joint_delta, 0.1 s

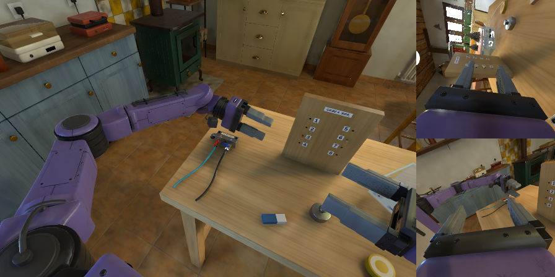R joints 162 72 22 141 35 -24 87, 390 -63 1042, 25 96 -8, 95 -27 -16, 94. L joints 82 52 93 81 4 -68 20, 583 118 939, 4 -98 -19, 0 19 -98, 50. Torso joints 616. Base. Camera 121 41 1335, 62 35 -70, 50 -87 0

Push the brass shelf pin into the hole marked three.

done
